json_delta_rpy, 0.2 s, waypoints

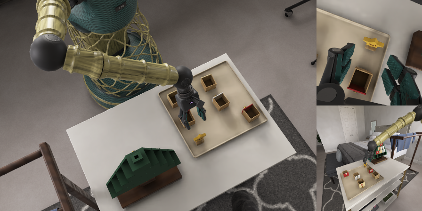R 817 -82 132, 43 -6 -90, -14 -99 0, 66. Base. Camera 1206 -472 1491, -36 21 -91, 62 78 -6

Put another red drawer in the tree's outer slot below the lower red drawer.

{"arm": {"position": {"x": 12.6, "y": 51.6, "z": -6.3}, "rotation": {"roll": 0.2, "pitch": -0.4, "yaw": 0.6}}, "base": {"forward": -0.1, "left": 0.0, "turn_left": 0.0}}
